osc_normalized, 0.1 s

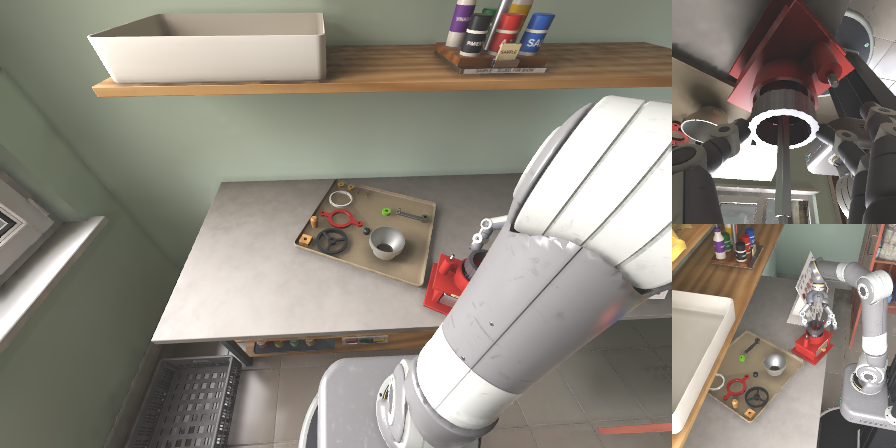R 334 -234 1015, -8 40 -91, -99 -16 2, 75, tips 0 -51 176, 30 95 177, 0 48 178, -30 95 176. Base. Camera 20 153 1503, 68 -3 -73, -4 -100 0

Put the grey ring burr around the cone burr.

[0.000, 0.001, -0.016, 0.007, 0.007, 0.007, 0.20, 0.000, 0.000, 0.000, 0.000, 0.000, 0.000, 0.000, 0.000, 0.000, 0.000, 0.000, 0.000, 0.000, 0.000, 0.000]
